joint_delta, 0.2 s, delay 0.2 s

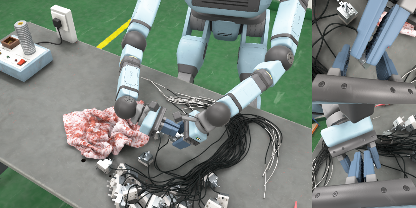R joints 59 7 -31 44 -84 76 -71, 812 -67 132, 4 94 -35, 99 -8 -10, 5. L joints 62 -4 -38 41 -111 72 -52, 800 -53 87, 8 -69 -72, -97 -21 10, 53. Torso joints 194. Camera 1585 116 1041, -68 -21 -70, -26 97 -4

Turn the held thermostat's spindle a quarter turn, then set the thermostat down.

R438531496642406355673495 L466524477595433444646490
